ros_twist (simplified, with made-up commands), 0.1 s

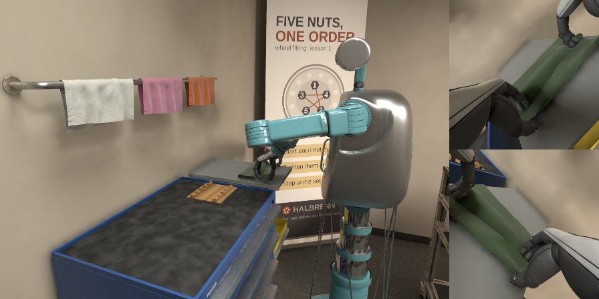R 428 -160 981, 1 0 -100, 99 14 1, 43, tips 15 18 125, 21 77 126, 4 75 125. L 399 47 980, 0 -1 -100, -100 4 0, 33, tips 16 -23 124, 21 -71 125, 4 -71 125. Base. Camera -27 1288 1439, 44 -86 -24, -89 -46 -1

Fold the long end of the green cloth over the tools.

right_twist: {linear: {x: -0.047, y: -0.001, z: -0.002}, angular: {x: 0.00, y: 0.00, z: 0.00}}
right_gripper: {position: 0.029}
right_thumb: {thumb_x: 0.000, thumb_y: -0.021, thumb_z: 0.000}
right_index: {index_x: 0.000, index_y: 0.000, index_z: 0.000}
right_middle: {middle_x: 0.000, middle_y: 0.025, middle_z: 0.000}
left_twist: {linear: {x: -0.037, y: 0.006, z: 0.003}, angular: {x: 0.00, y: 0.00, z: 0.00}}
left_gripper: {position: 0.026}
left_thumb: {thumb_x: 0.000, thumb_y: -0.009, thumb_z: 0.000}
left_index: {index_x: 0.000, index_y: 0.029, index_z: 0.000}
left_middle: {middle_x: 0.000, middle_y: 0.015, middle_z: 0.000}
cmd_vel: {linear: {x: 0.000, y: 0.000}, angular: {z: 0.00}}
